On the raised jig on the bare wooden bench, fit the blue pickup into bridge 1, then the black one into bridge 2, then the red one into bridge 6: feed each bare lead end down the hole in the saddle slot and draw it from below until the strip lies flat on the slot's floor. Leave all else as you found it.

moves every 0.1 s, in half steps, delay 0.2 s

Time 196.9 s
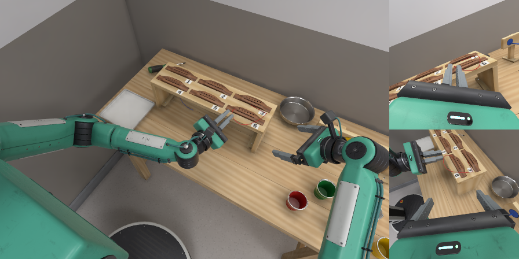C558 R565656338454568557573492568110e557654226 L525666371567502574557562446010e398661356

L488526495556510559500e501464533
L491536498558508556500e506468527
L492542500558506556500e512472521
L492546502558506556500e516474518
L494546502560506556500e519474515
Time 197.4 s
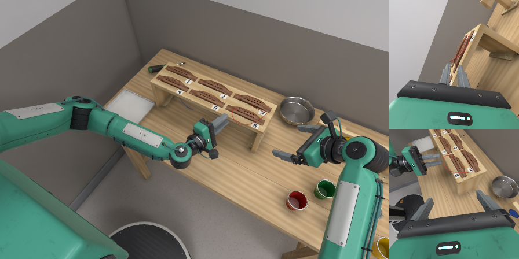C558 R565656338454568557573492568110e557654226 L522674370572502570506599491018e398652364

L494544502562506555500e522476510
L497542503559506554500e525476507
L499540504559506554500e529476506
L500538506561504553500e532478503
L501538504561504553500e533480499
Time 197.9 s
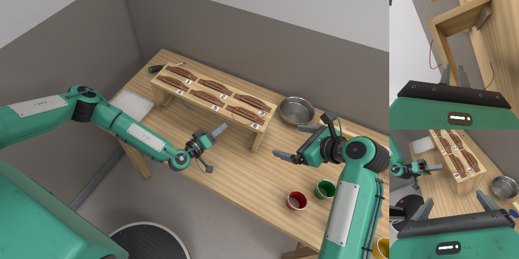C558 R565656338454568557573492568110e557653226 L522687371575501566458578547018e404645367

L503536503558504552500e532482497
L501532504552504545500e530486496
L499524504543504535500e526490495
L499516502530502525500
L498508501517502516500
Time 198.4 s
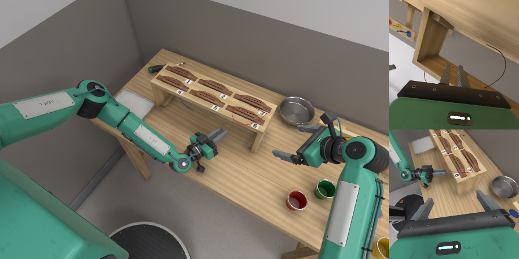C558 R565656338454568557573492568110e557654226 L523696373577500564437521575018e411642367

L498502501
hold
L498498499500500500500
hold
L497496497502500501500
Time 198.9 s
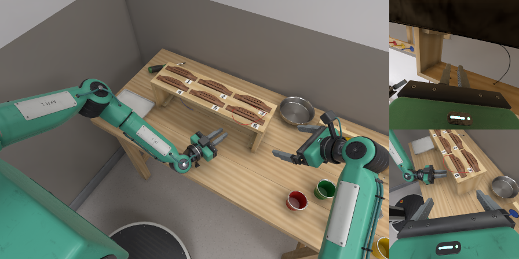C558 R565656338454568557573492568110e557653226 L523699373578501563437500578018e413640367

L491488492504502507500
L484476488508508514500
L476458482518514526500
L469442478527522536500
L470428482536530546500e465404558
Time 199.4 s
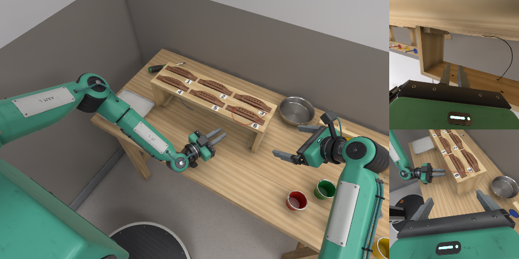C558 R565656338454568557573492568110e557653226 L520694370581505559442487581018e411634372

L475422493543536550500e453398555
L485418504546542551500e450386550
L492420515548546551500e467372537
L499430519549550546500e479372523
Re501496504 L506444521548552543497e490382509
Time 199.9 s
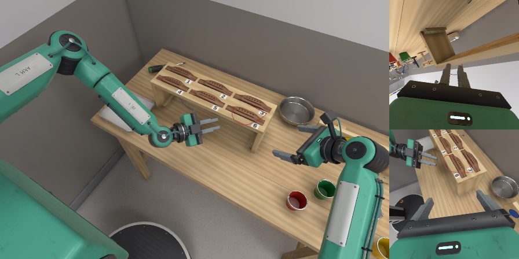C558 R565656338454568557573492568110e557654226 L515673370590527535490436576018e400603386

L510462520546552537500e502404499
L515478516542552532500e516426491
L519490515541552526500
L520498513538550523500
L518504512533544520500
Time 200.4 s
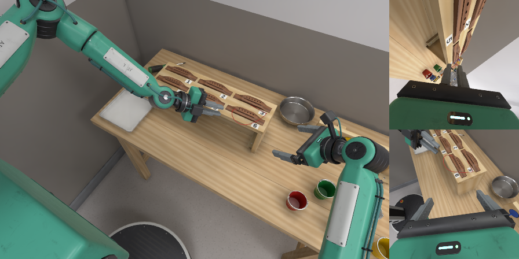C558 R565656338454568557573492568110e557654226 L519664375588548506543416533015e401578386

L513502511527538515500
L508500506518526512500
L503498503510514507500
L500496500505506503500
hold
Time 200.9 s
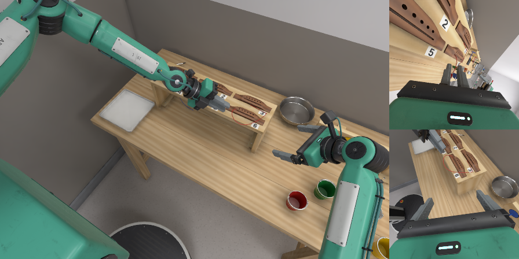C558 R565656338454568557573492568110e557654226 L523665377580560492560420498015e405577384

hold
L500500500
L506502498
L512504497
L516506498
L516508498
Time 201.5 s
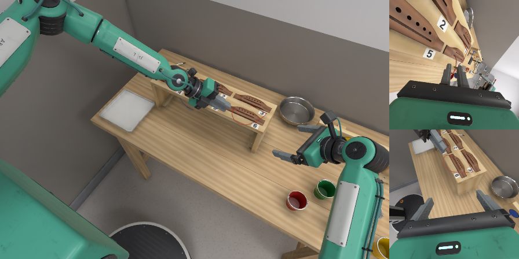C558 R565656338454568557573492568110e557654226 L525666377580560492560420497015e406578384

L516506498
L512504497
L506502498
hold
L498498499500500500497
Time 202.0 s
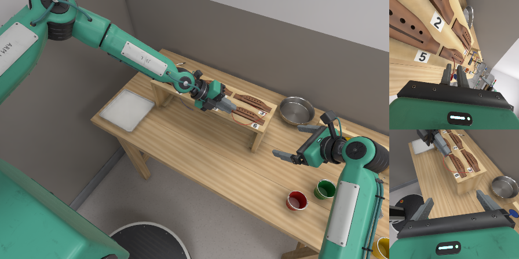C558 R565656338454568557573492568110e557654226 L529668377580560492560420497015e410581383

L498498499500500500496
hold
L496498499500500500497
hold
L496498499500500500497
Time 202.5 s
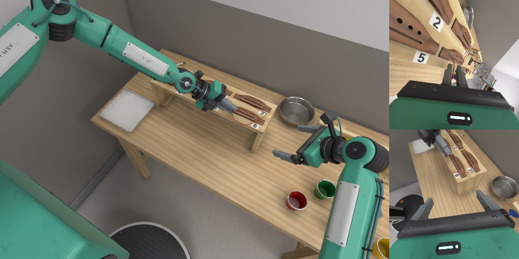C558 R565656338454568557573492568110e557654226 L530668377580560492560420497006e410581383

L498498499
hold
hold
L498496499496498501500
L498496499490494503500
L498496501483490507500
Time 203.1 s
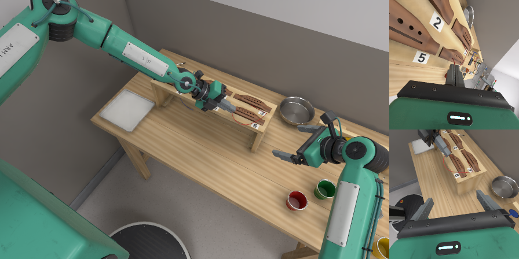C558 R565656338454568557573492568110e557654226 L530668377579560492560420498001e410580383

L501496502476486511500
L501494504469482515500
L501494502465480516500
L503494503465478514500
L503496503462476513500
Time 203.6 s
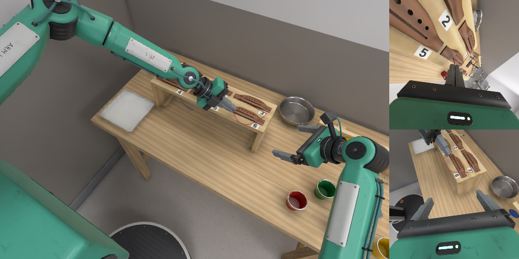C558 R565656338454568557573492568110e557654226 L530668378574566488567429523001e413578381

L501496504462476511500
L501496504463476509500
L501498504462474507500e506518500
L502500501462472505500
L502502501463472502500
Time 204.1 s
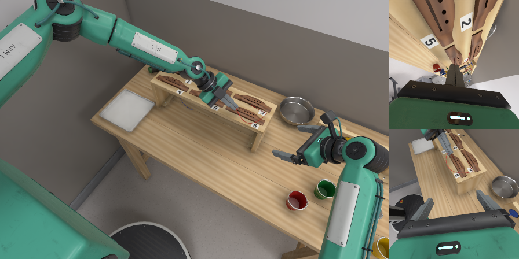C558 R565656338454568557573492568110e557653226 L532667379570568480563453561001e414580381

L503504503465470500500
L502504506466470497500
L501506504468470497500
L501506502470472496500
L501506502476478496500
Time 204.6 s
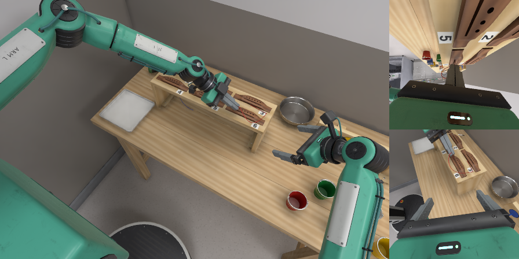C558 R565656338454568557573492568110e557653226 L533669380576561477542480588001e412587383

L498504501484484496500
L498500501491490496500
L498500499
hold
L498498499500500500500
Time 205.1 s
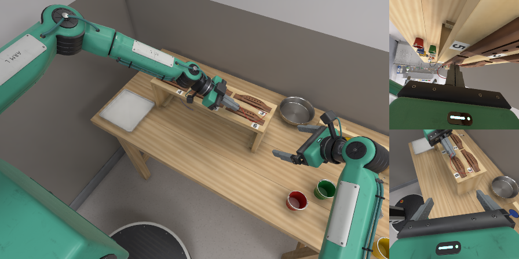C558 R565656338454568557573492568110e557653226 L534671381581555480527496596000e409593384

hold
R496498499500500500460
R488502501502504501460
R478510504505510505460
R464520506510518507460
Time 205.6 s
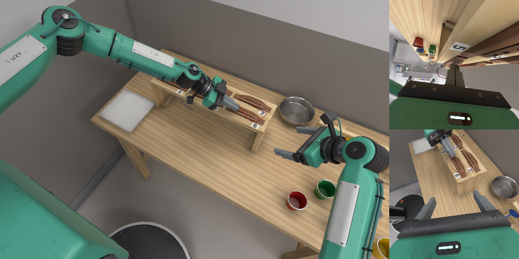C558 R564657339454567558574492567073e556654225 L534671381581555480527496596000e409593384

R450530508515526510460
R436540510521534515474
R429548512526540518500
R427550513528544517500e376584460
R427552515528544517500e358580470
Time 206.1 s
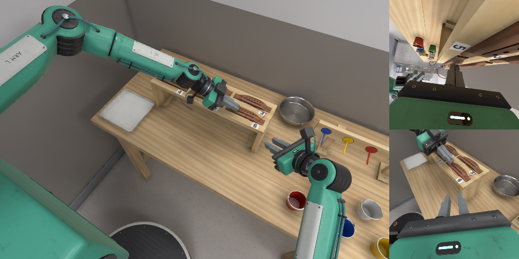C558 R550667342466551579590493543018e539669214 L534671381581555480527496596000e409593384

R433554519527542515500e350568485
R441556525526542511500
R447560534526544505500
R453564540527544501500
R459562545524542497500
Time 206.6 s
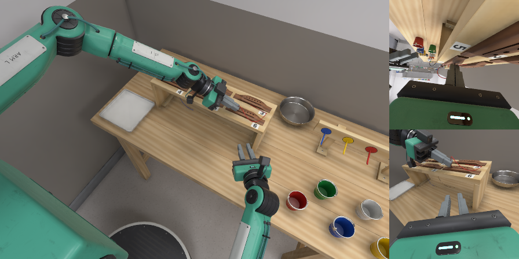C558 R535680347495527596600498506018e506685210 L534671381581555480527496596000e409593384

R466558547522540498500
R477548550520532496500
R490538551516526498500 L499498498
R501524548510520499500
R506512542506514498500
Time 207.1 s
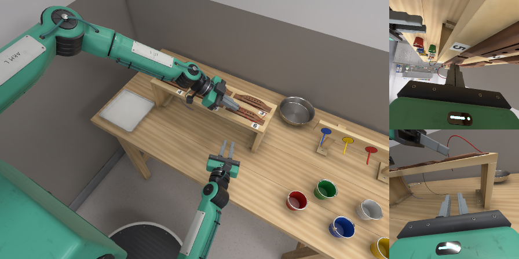C558 R526696362532504595595500468018e475690222 L533671381581555480527496596000e409593384

R504504530
R503502518502504499500
R502500508
hold
hold
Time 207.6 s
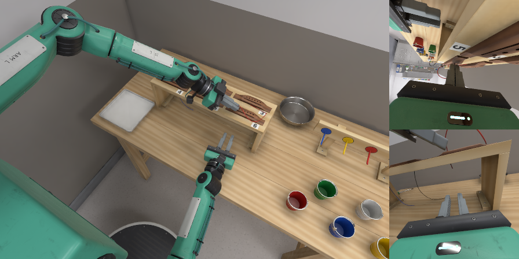C558 R527699370539500592592500461018e475690231 L533671381581555480527496596000e409593384

hold
hold
R501498498
hold
R501498498
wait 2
